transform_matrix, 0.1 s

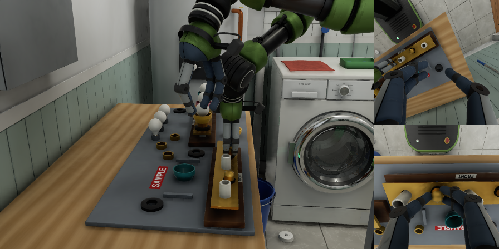R 382 37 78, 0 0 -100, -9 100 0, 15, tips 0 -17 145, 12 15 146, -12 16 146. L 437 287 271, 0 0 -100, 57 82 0, 33, tips 0 25 145, 12 -25 147, -12 -25 147. Base. Camera 373 971 470, 12 -94 -33, -99 -13 -1
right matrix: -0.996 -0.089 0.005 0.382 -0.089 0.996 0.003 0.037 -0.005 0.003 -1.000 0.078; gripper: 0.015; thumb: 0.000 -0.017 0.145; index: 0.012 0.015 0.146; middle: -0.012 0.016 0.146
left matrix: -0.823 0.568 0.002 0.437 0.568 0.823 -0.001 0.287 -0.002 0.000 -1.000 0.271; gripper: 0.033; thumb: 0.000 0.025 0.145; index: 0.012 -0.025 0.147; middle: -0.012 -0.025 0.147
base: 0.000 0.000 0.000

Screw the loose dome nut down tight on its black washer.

right matrix: -0.898 0.440 0.001 0.382 0.440 0.898 0.000 0.037 -0.001 0.001 -1.000 0.079; gripper: 0.001; thumb: 0.000 -0.007 0.141; index: 0.012 0.007 0.144; middle: -0.012 0.008 0.143
left thumb: 0.000 0.025 0.146; middle: -0.012 -0.024 0.147
